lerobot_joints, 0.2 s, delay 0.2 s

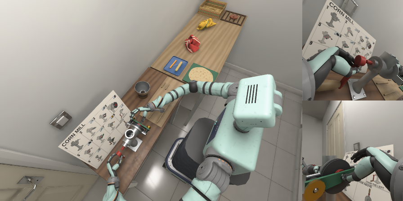R joints 56 21 -57 86 33 1 68, 494 163 191, -6 94 -33, 75 26 60, 52, tips 13 7 104, 18 72 105, 3 72 105. L joints 20 81 -38 81 -11 59 135, 470 376 143, 1 -99 -15, -100 -2 2, 12, tips 12 -27 104, 16 -52 105, 3 -52 106. Torso joints 296. Base. Camera 244 391 982, 27 -43 -86, -85 -53 0
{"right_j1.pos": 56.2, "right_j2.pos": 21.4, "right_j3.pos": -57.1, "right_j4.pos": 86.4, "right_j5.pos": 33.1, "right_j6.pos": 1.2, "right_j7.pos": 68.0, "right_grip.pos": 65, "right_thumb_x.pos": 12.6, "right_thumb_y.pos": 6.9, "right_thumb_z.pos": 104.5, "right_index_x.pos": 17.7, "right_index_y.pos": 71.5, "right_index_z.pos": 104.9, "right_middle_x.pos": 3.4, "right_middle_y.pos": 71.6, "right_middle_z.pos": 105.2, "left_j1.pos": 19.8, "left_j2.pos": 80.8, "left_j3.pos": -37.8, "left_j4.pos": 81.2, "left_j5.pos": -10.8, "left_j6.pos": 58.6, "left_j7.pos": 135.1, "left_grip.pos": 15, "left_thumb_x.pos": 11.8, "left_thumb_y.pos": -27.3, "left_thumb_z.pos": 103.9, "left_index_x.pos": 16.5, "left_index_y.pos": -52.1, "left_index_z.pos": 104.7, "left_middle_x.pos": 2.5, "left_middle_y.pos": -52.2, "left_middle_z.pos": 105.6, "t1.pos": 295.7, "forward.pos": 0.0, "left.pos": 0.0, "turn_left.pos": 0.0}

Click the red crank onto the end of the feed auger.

{"right_j1.pos": 56.0, "right_j2.pos": 21.0, "right_j3.pos": -56.7, "right_j4.pos": 86.2, "right_j5.pos": 32.9, "right_j6.pos": 1.1, "right_j7.pos": 67.8, "right_grip.pos": 46, "right_thumb_x.pos": 13.6, "right_thumb_y.pos": 12.8, "right_thumb_z.pos": 104.5, "right_index_x.pos": 17.7, "right_index_y.pos": 71.7, "right_index_z.pos": 104.9, "right_middle_x.pos": 3.5, "right_middle_y.pos": 71.7, "right_middle_z.pos": 105.3, "left_j1.pos": 19.4, "left_j2.pos": 81.8, "left_j3.pos": -37.4, "left_j4.pos": 82.6, "left_j5.pos": -10.2, "left_j6.pos": 57.0, "left_j7.pos": 135.3, "left_grip.pos": 0, "left_thumb_x.pos": 15.3, "left_thumb_y.pos": -52.9, "left_thumb_z.pos": 92.4, "left_index_x.pos": 16.5, "left_index_y.pos": -35.1, "left_index_z.pos": 98.2, "left_middle_x.pos": 3.5, "left_middle_y.pos": -41.4, "left_middle_z.pos": 100.6, "t1.pos": 295.7, "forward.pos": 0.0, "left.pos": 0.0, "turn_left.pos": 0.0}
